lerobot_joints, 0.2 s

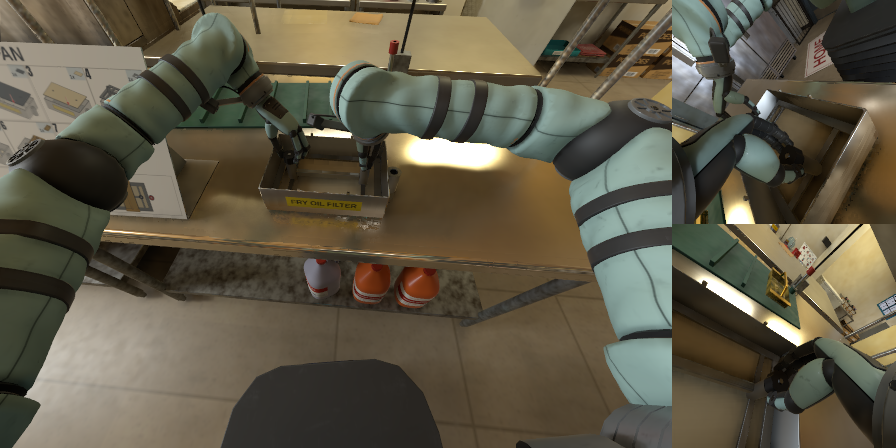R joints 98 46 -71 103 104 -128 150, 564 -103 961, 1 0 -100, 86 -51 1, 24, tips 10 20 104, 21 56 106, 5 56 105. L joints 92 35 -54 54 149 -113 -38, 589 66 961, 0 0 -100, 42 91 0, 25, tips 15 -21 105, 21 -58 105, 5 -58 105. Torso joints 181. Base. Camera 181 -6 1286, 56 -5 -83, -6 -100 1
{"right_j1.pos": 97.6, "right_j2.pos": 46.0, "right_j3.pos": -70.5, "right_j4.pos": 102.6, "right_j5.pos": 103.8, "right_j6.pos": -128.0, "right_j7.pos": 149.8, "right_grip.pos": 30, "right_thumb_x.pos": 10.0, "right_thumb_y.pos": 19.7, "right_thumb_z.pos": 104.3, "right_index_x.pos": 20.8, "right_index_y.pos": 56.3, "right_index_z.pos": 105.6, "right_middle_x.pos": 4.6, "right_middle_y.pos": 56.3, "right_middle_z.pos": 105.0, "left_j1.pos": 92.3, "left_j2.pos": 34.7, "left_j3.pos": -53.8, "left_j4.pos": 53.7, "left_j5.pos": 149.5, "left_j6.pos": -112.7, "left_j7.pos": -38.2, "left_grip.pos": 31, "left_thumb_x.pos": 14.9, "left_thumb_y.pos": -21.0, "left_thumb_z.pos": 104.8, "left_index_x.pos": 20.6, "left_index_y.pos": -58.2, "left_index_z.pos": 105.4, "left_middle_x.pos": 5.0, "left_middle_y.pos": -58.2, "left_middle_z.pos": 105.4, "t1.pos": 181.2, "forward.pos": 0.0, "left.pos": 0.0, "turn_left.pos": 0.0}

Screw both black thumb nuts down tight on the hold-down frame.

{"right_j1.pos": 92.9, "right_j2.pos": 46.8, "right_j3.pos": -65.0, "right_j4.pos": 104.4, "right_j5.pos": 98.7, "right_j6.pos": -125.2, "right_j7.pos": 138.3, "right_grip.pos": 34, "right_thumb_x.pos": 11.0, "right_thumb_y.pos": 18.2, "right_thumb_z.pos": 104.2, "right_index_x.pos": 20.8, "right_index_y.pos": 59.2, "right_index_z.pos": 105.5, "right_middle_x.pos": 4.6, "right_middle_y.pos": 57.6, "right_middle_z.pos": 104.9, "left_j1.pos": 90.4, "left_j2.pos": 37.8, "left_j3.pos": -53.7, "left_j4.pos": 60.2, "left_j5.pos": 144.2, "left_j6.pos": -104.3, "left_j7.pos": -32.8, "left_grip.pos": 34, "left_thumb_x.pos": 14.3, "left_thumb_y.pos": -19.1, "left_thumb_z.pos": 104.7, "left_index_x.pos": 20.6, "left_index_y.pos": -59.7, "left_index_z.pos": 105.4, "left_middle_x.pos": 5.1, "left_middle_y.pos": -60.2, "left_middle_z.pos": 105.4, "t1.pos": 181.8, "forward.pos": -0.1, "left.pos": 0.1, "turn_left.pos": 0.0}
